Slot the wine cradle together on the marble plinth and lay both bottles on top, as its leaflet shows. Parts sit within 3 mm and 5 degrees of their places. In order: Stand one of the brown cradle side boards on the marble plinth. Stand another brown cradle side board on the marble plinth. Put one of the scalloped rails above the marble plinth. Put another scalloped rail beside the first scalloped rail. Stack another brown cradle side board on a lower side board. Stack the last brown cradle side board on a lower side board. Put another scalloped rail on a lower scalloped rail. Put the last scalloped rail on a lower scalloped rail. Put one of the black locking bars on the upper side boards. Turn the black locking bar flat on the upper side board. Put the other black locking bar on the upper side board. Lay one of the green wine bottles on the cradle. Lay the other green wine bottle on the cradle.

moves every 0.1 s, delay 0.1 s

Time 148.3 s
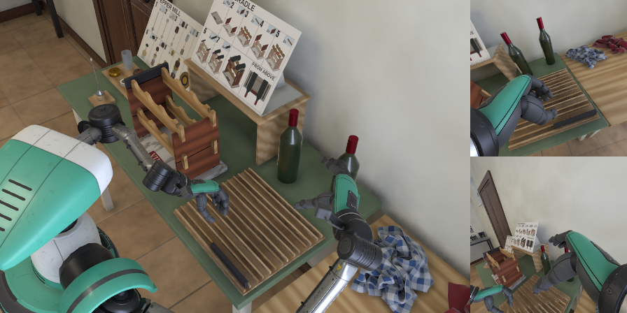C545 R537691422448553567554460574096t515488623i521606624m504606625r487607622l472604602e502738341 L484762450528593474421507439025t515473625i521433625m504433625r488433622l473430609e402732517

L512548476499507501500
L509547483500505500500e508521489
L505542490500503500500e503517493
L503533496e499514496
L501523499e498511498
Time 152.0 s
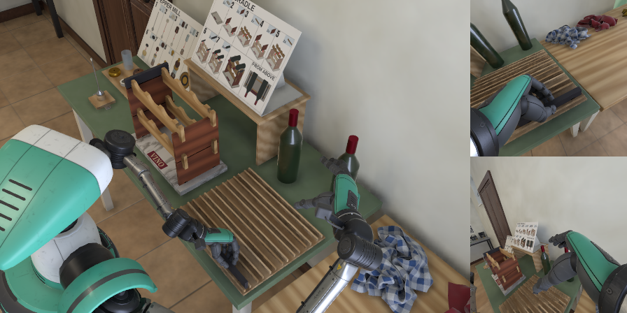C545 R537691422448553567554460574096t515488623i521606624m504606625r487607622l472604602e502738341 L491799438522593470414504449007t515465624i521442625m504444625r487446622l473446610e407750509

L499486501e501491503
L498478507499497500500e499488505
L495472515499492500500e496487508
L492466526500487500500e492485511
L489462534500483501500
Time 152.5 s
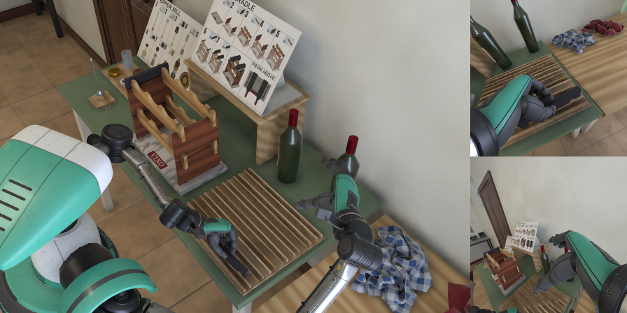C545 R537691422448553567554460574096t515488623i521606624m504606625r487607622l472604602e502738341 L489789443525592471418504443007t516465624i520442626m504444625r487447622l473446610e406746511

L488460539500481501500
L488461541500481500500
L488462541501480500500e488482510
L488462541500480501500e490481508
L488463540500480501500e490482508
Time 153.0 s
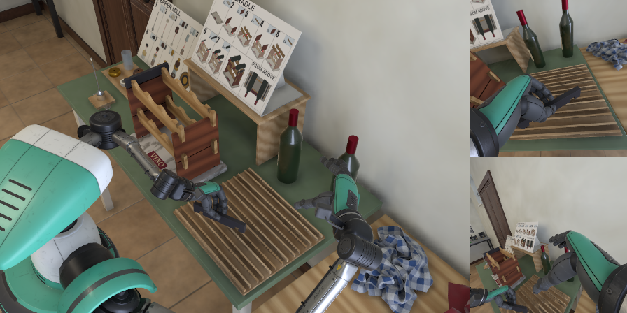C545 R537690422448553567554460574096t515488623i521606624m504606625r487607622l472604602e502738341 L484769464533592481442504419007t516465624i520442626m504444625r487447622l473446610e399738518

L487465540500480501500e490484507
L488465541501479500500e491484506
L488465541500479500500e491477505
L488466541500480500500e488466505
L488467540500480501500e486458504
